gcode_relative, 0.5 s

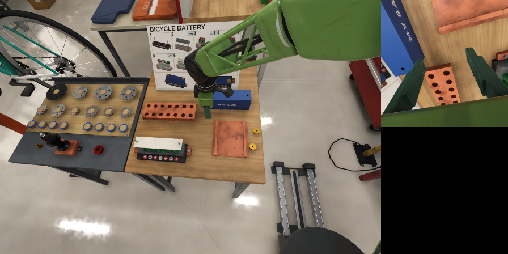R 891 -62 109, -2 -2 -100, -64 77 0, 70. Camera 595 225 727, 41 -25 -88, -69 -71 -12

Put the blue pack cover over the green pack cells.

G91 G1 X-14.1 Y-104.0 Z-2.1 A0.6 B-0.6 C0.0 S69.9
